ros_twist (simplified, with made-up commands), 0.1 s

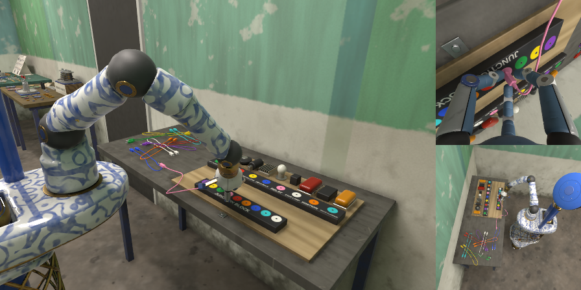R 475 -241 57, 44 39 -81, 63 51 59, 22, tips 0 -17 145, 17 10 147, -18 10 146. Base. Camera -144 -814 558, 65 66 -37, 71 -70 1

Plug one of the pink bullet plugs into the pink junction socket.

twist: {linear: {x: 0.000, y: 0.001, z: 0.006}, angular: {x: 0.00, y: 0.00, z: 0.00}}
gripper: {position: 0.024}
thumb: {thumb_x: 0.000, thumb_y: -0.010, thumb_z: 0.005}
index: {index_x: 0.000, index_y: 0.000, index_z: 0.000}
middle: {middle_x: 0.000, middle_y: 0.000, middle_z: 0.000}
cmd_vel: {linear: {x: 0.000, y: 0.000}, angular: {z: 0.00}}
